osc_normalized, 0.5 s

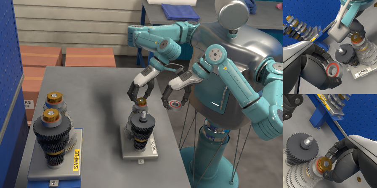R 556 -20 206, 0 0 -100, 99 -16 0, 27, tips 6 26 123, 23 69 125, 4 67 124. L 515 119 262, 0 0 -100, -94 34 0, 41, tips 15 -19 124, 22 -75 125, 4 -75 125. Base. Camera 1175 694 879, -54 -62 -57, -79 60 10

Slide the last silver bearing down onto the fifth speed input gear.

[-0.004, -0.004, 0.006, 0.000, 0.000, 0.000, 0.39, -0.125, -0.141, 0.032, 0.012, 0.067, 0.016, -0.001, 0.036, 0.010, 0.044, -0.040, 0.024, 0.000, 0.000, 0.000, 0.46, 0.014, 0.010, 0.004, -0.006, -0.008, 0.003, 0.006, 0.011, -0.007, 0.000, 0.000, 0.000]
